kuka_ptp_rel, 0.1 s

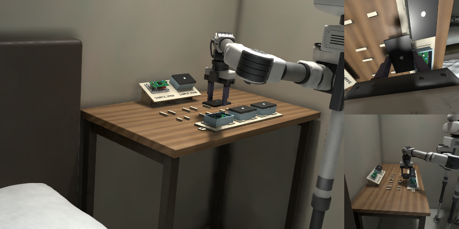R joints -85 97 81 126 79 93 47, 596 139 75, -1 0 -100, -100 -2 1, 58. Torso joints 525. Base. Camera -472 1489 480, 67 -70 -27, -70 -71 9

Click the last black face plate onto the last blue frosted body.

PTP_REL {A1 -3.57, A2 -0.34, A3 -0.61, A4 1.19, A5 -0.19, A6 0.47, A7 2.33}
GRIP(48.4)
